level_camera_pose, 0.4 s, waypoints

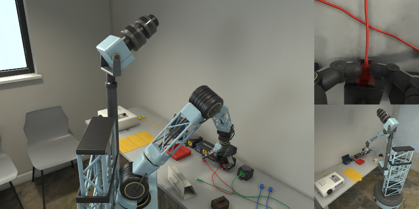R 442 960 1336, 6 99 9, -69 -2 73, 11, tips 0 -20 157, 30 124 158, 0 15 160, -30 126 156. Base. Camera 1794, 1 38 93, 100 -2 0
R611740584506599509431498573011t500500500i500500500m500500500r500500500 B500500500

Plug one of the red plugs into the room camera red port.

R609733582507599509431498573019t500494499i500501500m500505499r500500501
